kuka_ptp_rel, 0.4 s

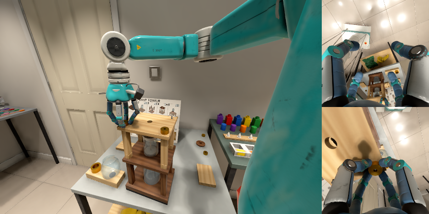R joints 68 59 -68 109 -96 86 -162, 434 -237 319, 1 1 -100, 71 71 1, 23, tips 0 -18 124, 18 0 124, 0 18 124, -18 0 124. L joints 75 88 -41 129 -62 104 115, 307 320 527, 1 0 -100, 63 77 0, 77, tips 0 45 123, 45 0 123, 0 -46 123, -46 0 123. Torso joints 590. Base. Head -50 20. Camera 136 -71 485, 61 -72 -34, -77 -64 0

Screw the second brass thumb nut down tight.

R: PTP_REL {A1 0.00, A2 0.01, A3 0.01, A4 0.05, A5 -0.01, A6 0.01, A7 0.05}
R: GRIP(3.8)
R: SET_thumb({thumb_x 0.0, thumb_y 22.5, thumb_z -17.2})
R: SET_index({index_x -32.0, index_y 0.0, index_z -27.9})
R: SET_middle({middle_x 0.0, middle_y -32.2, middle_z -27.5})
R: SET_ring({ring_x 32.5, ring_y 0.0, ring_z -27.0})
L: PTP_REL {A1 -0.02, A2 0.06, A3 0.02, A4 0.04, A5 0.03, A6 -0.02, A7 -0.02}
L: GRIP(77.7)
